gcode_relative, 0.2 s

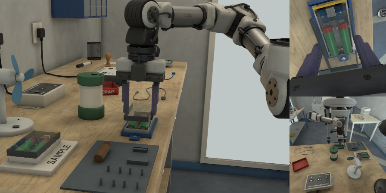R 578 -64 56, 0 0 -100, -100 2 0, 57. Camera 468 712 291, 12 -96 -25, -99 -13 3

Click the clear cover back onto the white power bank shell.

G91 G1 X1.9 Y-5.0 Z-3.1 A-0.1 B2.5 C0.0 S46.7
